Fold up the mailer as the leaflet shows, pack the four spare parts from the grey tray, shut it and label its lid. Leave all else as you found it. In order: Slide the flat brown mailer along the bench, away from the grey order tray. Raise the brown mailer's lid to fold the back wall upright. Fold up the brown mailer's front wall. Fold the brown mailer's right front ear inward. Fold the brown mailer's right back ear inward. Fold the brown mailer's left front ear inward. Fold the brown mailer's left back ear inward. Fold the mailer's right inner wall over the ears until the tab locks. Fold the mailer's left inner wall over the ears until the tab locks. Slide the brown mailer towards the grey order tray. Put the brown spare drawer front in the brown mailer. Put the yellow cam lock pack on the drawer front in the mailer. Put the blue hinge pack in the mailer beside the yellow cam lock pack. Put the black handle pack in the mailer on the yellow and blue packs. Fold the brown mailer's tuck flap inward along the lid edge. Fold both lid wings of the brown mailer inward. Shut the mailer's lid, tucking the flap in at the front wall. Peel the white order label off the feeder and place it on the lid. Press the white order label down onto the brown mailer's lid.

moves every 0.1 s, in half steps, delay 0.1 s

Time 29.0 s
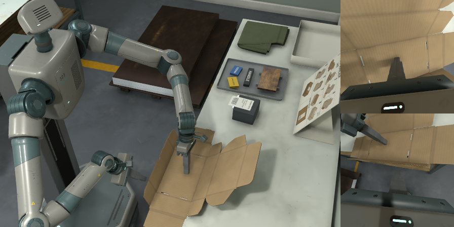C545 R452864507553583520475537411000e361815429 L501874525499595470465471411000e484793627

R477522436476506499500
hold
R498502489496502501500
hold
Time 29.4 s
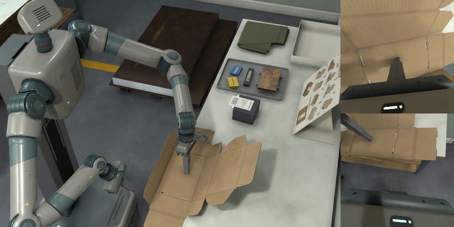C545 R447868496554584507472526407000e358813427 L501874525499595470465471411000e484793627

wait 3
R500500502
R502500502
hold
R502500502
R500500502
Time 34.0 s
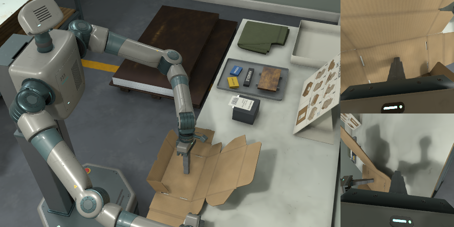C545 R516869462531566568482574436000e419808450 L501874525498595470465471411000e484793627

R459492544e432542475
R432468522500502498500e396536440
R421450523497502497500e388524432
R429440544495502497500
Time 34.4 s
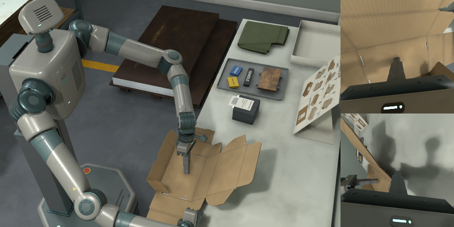C545 R511868470534562570483578439000e404814443 L501874525498595470465471411000e484793627

R439442562493502496500
R457452583491502496500
R474466597489502495500
R494482601490502498500
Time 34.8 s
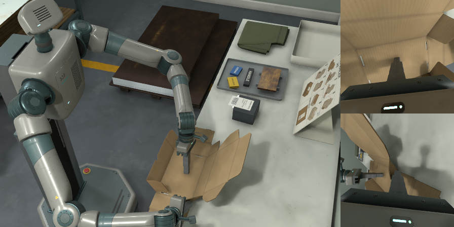C545 R502859480536566566484574435000e392816437 L501874525499595470465471411000e484793627

R511500597490502498500
R526518586490504498500
R534530569490502498500
R540536552492502498500
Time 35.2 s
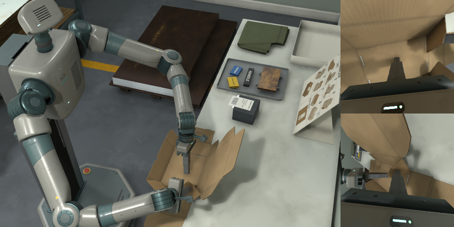C545 R504860495538569561483570431000e395818441 L501874525499595470465471411000e484793627

R541536536
R534530524
R520518513
R485504513
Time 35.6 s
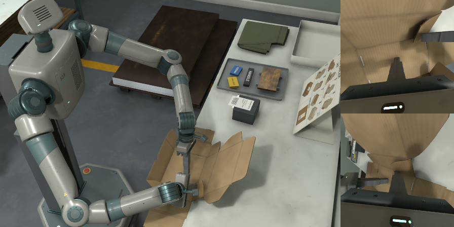C545 R510865501539571559483569429000e401820447 L501874525498595470465471411000e484793627

R433490524
R405486538486500507500 L491494512
R409490550465500521500 L487442524500500498500
R438502560446500533500 L486394546501498496500e520442556
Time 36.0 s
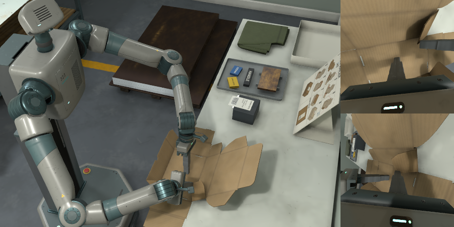C545 R501865505538574556482565426000e394820443 L500873526498596471465472411000e484793629

R468518571434500541500 L494366574499498494500e523424583
R488532563439502534500 L499380608499498496500e513430607
R498542538460502522500 L502412638499498496500e499444633
R499548514 L500436656
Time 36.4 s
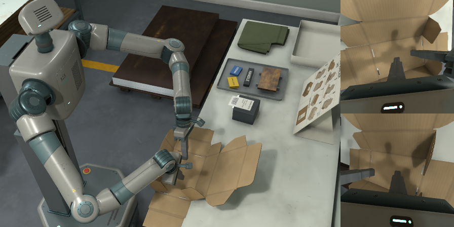C545 R495869516520594528471533410000e412817452 L500854539502595470465473410000e487781646

R496550501 L490454664501496496500
R496540499 L462468651
L420490632501498496500
R496526499 L386510610500498498500e450504614
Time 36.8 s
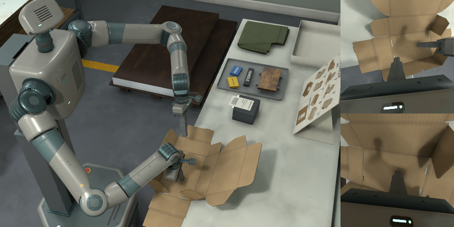C545 R495874517518595524470528409000e413818454 L497846565505595470466473410000e482777672

L364520595500498498500
L380518570500498498500
L421512542
hold
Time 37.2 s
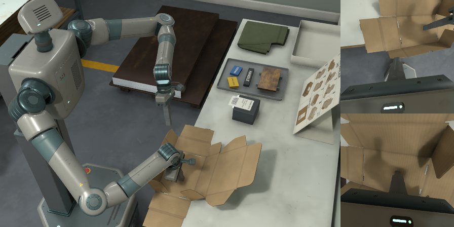C545 R495874517518595524470528409000e413818454 L477849580508595469467473410000e474779685

hold
hold
hold
hold
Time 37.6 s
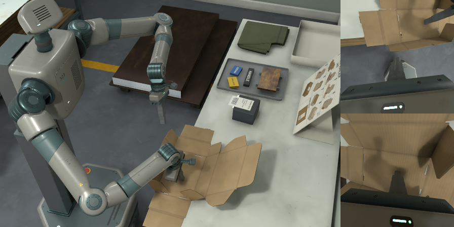C545 R495874517518595524470529409000e413818454 L475850581507595470467474409000e474780686

hold
L501500496
hold
L501500496
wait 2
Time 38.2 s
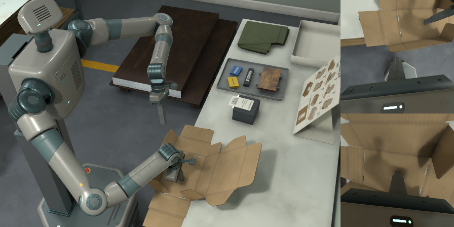C545 R495874517518595524470529409000e413818454 L475850581507595470467474409000e474780686

L499526496
L500552492498498498500
L506574489494496480500
L513578487486494460500
L524574485482492445500
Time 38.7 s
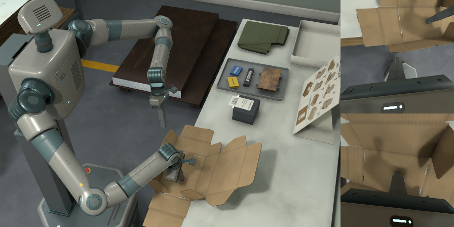C545 R495874517518595524470529409000e413818454 L476858580513594468467474409000e472788685

L534564485480492442500e448592513
L541532489485494456500e465556509
L549500490e491512504
L559476484499500496500
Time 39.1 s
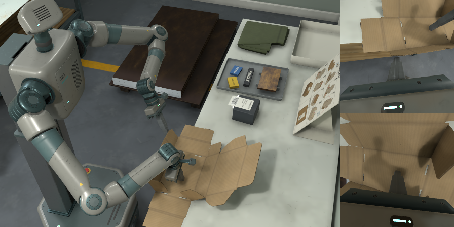C545 R495874517518595524470528409000e413818454 L481868578540583461463475411000e466799687

L567468474504502511500
L566466453507502522500
L557466435510504529500
L539470416512504531500
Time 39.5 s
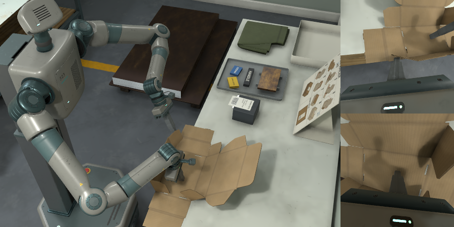C545 R495874517518595524470528409000e413818454 L492863573534586462464475410000e473791680

L521478406511504533500e563462389
L498492407511504533500e552478386
L482502414510504531500e540488394
L465512427510504529500
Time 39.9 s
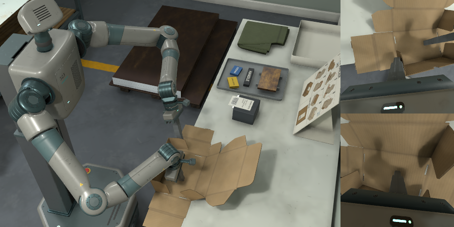C545 R495874517518595524470528409000e413818454 L495861558516593468466475409000e482786661

L454520439508504526500
L442528454506502520500
L439530468502502511500
L452524483
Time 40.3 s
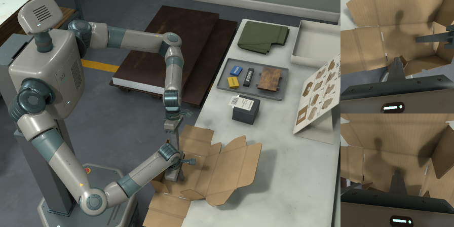C545 R495874517518595524470529409000e413818454 L487864548502596472468475409000e484789650

L479506495
L522464511
L558422527
L571396549e512424548
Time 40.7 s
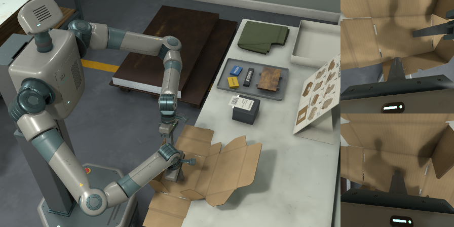C545 R495874517518595524470529409000e413818454 L485863548501596472468474409000e485787652

L568396564
L579418569491500504500
L596446566482500506500
L616480558474502508500
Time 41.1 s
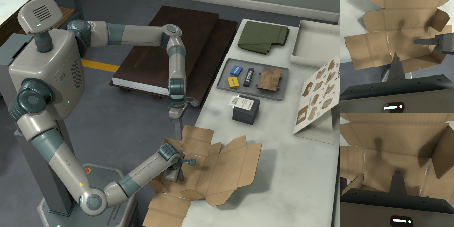C545 R495874517518595524470529409000e413818454 L498847558500595470468472410000e484777663

L625506548471502510500
L629526537469502510500
L629540529470500508500
L629548527470500508500
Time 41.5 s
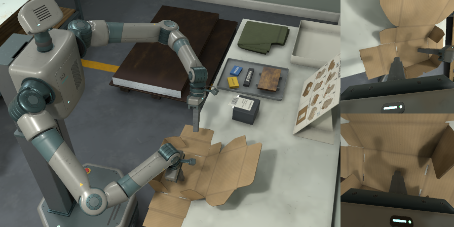C545 R495874517518595524470529409000e413818454 L519848565493589455469455416000e481783669

L626552524472500508500
L613552519474500507500
L598550511476500505500
L582552502479500503500
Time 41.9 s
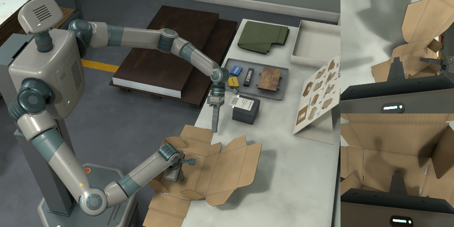C545 R495874517518595524470528409000e413818454 L539856569489580441472440425000e481791660

L563560485479498502500
L545572465481496502500
L519570441479496502500
L489554412479498503500
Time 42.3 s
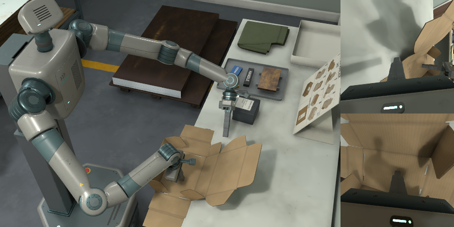C545 R495874517518595524470528409000e413818454 L550866567487571431474430433000e482798641

L461532416480500506500
L447510460486504507500e482528517
L441488507492504507500
L439466525497504503500
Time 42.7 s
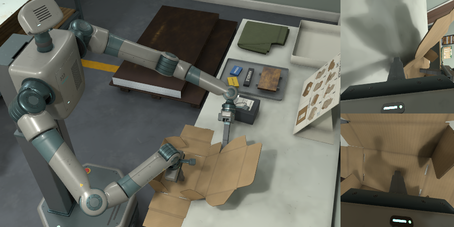C545 R495874517518595524470529409000e413818454 L545871556485563424476423441000e479803641

R498526502 L436452521500502500500
L434444504503500497500
L428444484504498493500
R496526499498500500500 L425452461506498491500e490480565
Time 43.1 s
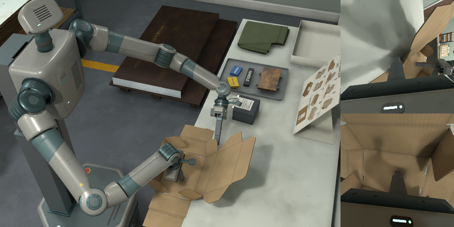C545 R495874517518595524470528409000e413818454 L535863559485564424475423440000e476803660

L426464437506496491500e499480533
L436480420506498491500e508484500
L452500413506498491500
L470516415506498491500
